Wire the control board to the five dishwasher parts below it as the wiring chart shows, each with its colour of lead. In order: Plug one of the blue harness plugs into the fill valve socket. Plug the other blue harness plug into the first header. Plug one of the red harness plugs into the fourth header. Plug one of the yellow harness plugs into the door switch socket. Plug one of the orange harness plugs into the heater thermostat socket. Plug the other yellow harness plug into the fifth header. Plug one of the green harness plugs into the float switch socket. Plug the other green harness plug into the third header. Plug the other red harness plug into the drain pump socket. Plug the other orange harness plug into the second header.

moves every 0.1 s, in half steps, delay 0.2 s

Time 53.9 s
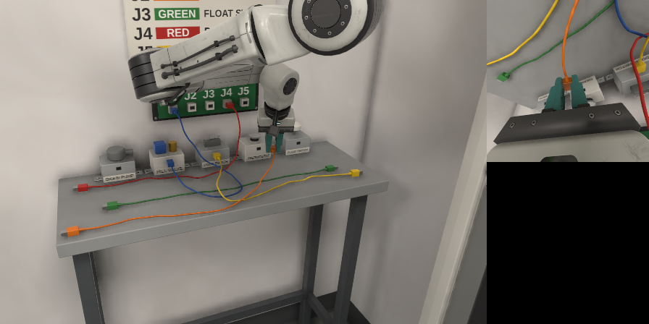C525 R522615515498594534400500492017e459547444

R484522536500470500500e523512523
R484516533502480501500
R489510524502488501500
R496506515
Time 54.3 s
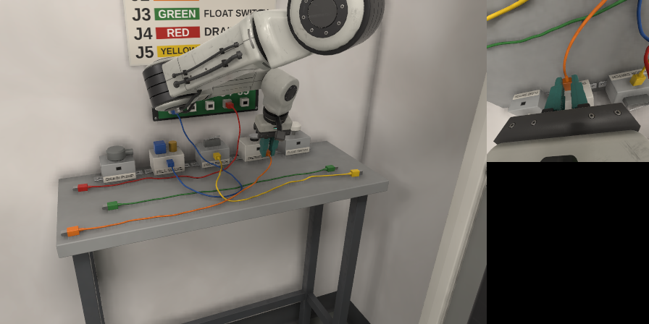C525 R518621523489594532405500467017e464552449

R499502507
hold
hold
hold
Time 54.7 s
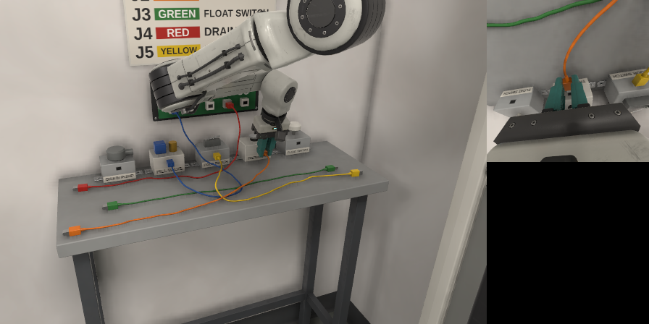C525 R517623527487594532407500462017e466553450

R496498505
R494498511
R493498515
R495498516
R495498516
